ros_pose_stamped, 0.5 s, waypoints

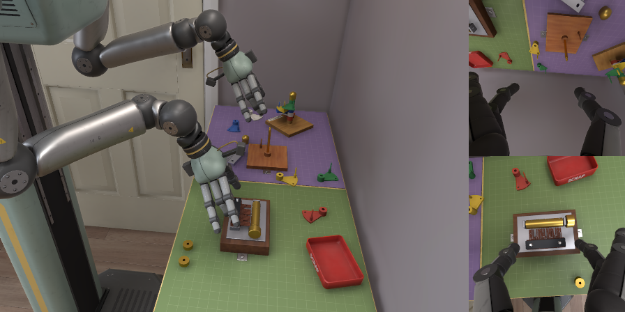R 414 -44 98, 51 -1 -86, 1 -100 1, 92, tips 0 -56 145, 23 103 129, 0 54 147, -23 102 129. L 456 225 223, 57 -1 -82, 0 100 -1, 92, tips 0 56 145, 23 -102 129, 0 -54 147, -23 -102 129. Base. Camera 465 -706 666, -7 83 -56, 99 10 3
right_pose: {position: {x: 0.4142, y: -0.0438, z: 0.0980}, orientation: {x: 0.964, y: 0.005, z: 0.266, w: 0.005}}
right_gripper: {position: 0.0923}
right_thumb: {thumb_x: 0.0000, thumb_y: -0.0557, thumb_z: 0.1453}
right_index: {index_x: 0.0230, index_y: 0.1025, index_z: 0.1292}
right_middle: {middle_x: 0.0000, middle_y: 0.0543, middle_z: 0.1467}
right_ring: {ring_x: -0.0230, ring_y: 0.1025, ring_z: 0.1292}
left_pose: {position: {x: 0.4561, y: 0.2248, z: 0.2234}, orientation: {x: -0.001, y: 0.954, z: -0.006, w: 0.299}}
left_gripper: {position: 0.0925}
left_thumb: {thumb_x: 0.0000, thumb_y: 0.0561, thumb_z: 0.1449}
left_index: {index_x: 0.0230, index_y: -0.1023, index_z: 0.1292}
left_middle: {middle_x: 0.0000, middle_y: -0.0540, middle_z: 0.1470}
left_ring: {ring_x: -0.0230, ring_y: -0.1023, ring_z: 0.1292}
base: {forward: 0.0000, left: 0.0000, turn_left: 0.000}

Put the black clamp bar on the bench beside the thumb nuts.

right_pose: {position: {x: 0.4175, y: -0.0410, z: 0.0685}, orientation: {x: 0.964, y: 0.004, z: 0.266, w: 0.002}}
right_gripper: {position: 0.0931}
right_thumb: {thumb_x: 0.0000, thumb_y: -0.0558, thumb_z: 0.1452}
right_index: {index_x: 0.0230, index_y: 0.1024, index_z: 0.1293}
right_middle: {middle_x: 0.0000, middle_y: 0.0542, middle_z: 0.1466}
right_ring: {ring_x: -0.0230, ring_y: 0.1023, ring_z: 0.1294}
left_pose: {position: {x: 0.4563, y: 0.2249, z: 0.2233}, orientation: {x: -0.001, y: 0.954, z: -0.006, w: 0.299}}
left_gripper: {position: 0.0928}
left_thumb: {thumb_x: 0.0000, thumb_y: 0.0562, thumb_z: 0.1452}
left_index: {index_x: 0.0230, index_y: -0.1026, index_z: 0.1289}
left_middle: {middle_x: 0.0000, middle_y: -0.0549, middle_z: 0.1467}
left_ring: {ring_x: -0.0230, ring_y: -0.1026, ring_z: 0.1289}
base: {forward: -0.0002, left: -0.0001, turn_left: 0.000}
